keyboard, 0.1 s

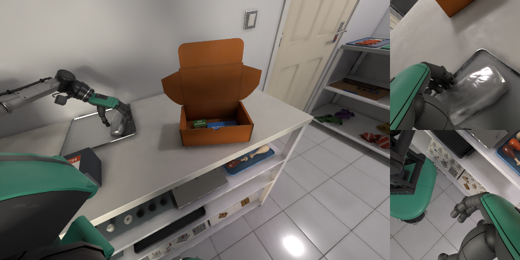R 395 379 -2, 7 88 -47, -67 39 64, 60, tips 15 9 124, 24 85 125, 6 85 125, -9 41 66, -22 39 59. L -368 351 493, 1 100 -1, -97 0 -23, 75, tips 15 -2 125, 21 -92 125, 4 -92 126, -12 -93 121, -28 -94 107. Base. Head 32 33. Camera 1275, -5 65 76, 100 8 0

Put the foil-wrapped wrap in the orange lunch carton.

L> x4 thumb 0 -2 0 index 0 2 0 middle 0 2 0 ring 0 3 0 little 1 2 0
